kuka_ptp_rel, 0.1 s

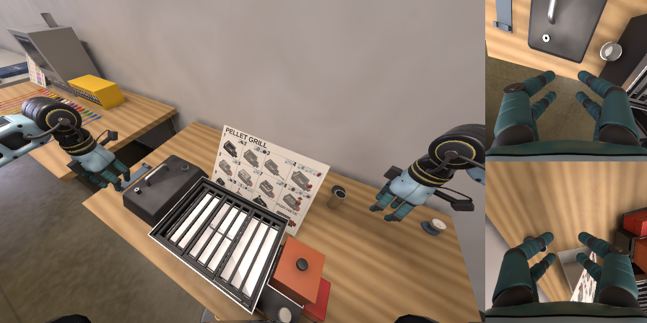R joints 106 96 -102 125 -90 94 75, 352 -389 244, 0 0 -100, -70 72 -1, 34, tips 19 -25 131, 19 25 131, -19 24 131, -19 -24 131. L joints 99 80 -95 108 -87 93 -76, 427 384 256, 0 0 -100, -23 -97 1, 32, tips 19 24 131, 19 -24 131, -19 -24 131, -19 24 131. Torso joints 721. Base. Head 0 47. Camera 131 0 661, 68 0 -73, 0 -100 0

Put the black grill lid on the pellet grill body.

L: PTP_REL {A1 -2.11, A2 -5.34, A3 -0.17, A4 -7.39, A5 -0.15, A6 -2.12, A7 -5.00}
L: GRIP(32.5)
